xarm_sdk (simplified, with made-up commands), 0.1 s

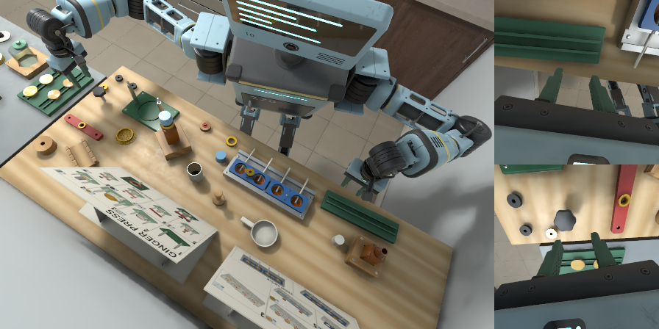R 180 -695 139, 0 -1 -100, 98 -19 0, 46. L 368 294 106, 1 0 -100, -42 -91 0, 44. Base. Camera 752 -49 888, -45 -1 -89, -19 98 8
right.set_servo_cartesian([179.9, -695.4, 139.3, -180.0, 0.4, 79.2])
right.set_gripper_position(356)
left.set_servo_cartesian([368.0, 294.2, 105.6, -179.9, -0.3, -24.7])
left.set_gripper_position(342)
base.move(0.0, 0.0, 0.0)

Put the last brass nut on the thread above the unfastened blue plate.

right.set_servo_cartesian([127.2, -703.4, 112.4, -179.7, 0.3, 80.3])
left.set_servo_cartesian([369.7, 317.6, 104.8, -179.7, 0.1, -22.8])
base.move(-0.2, -0.1, 0.0)
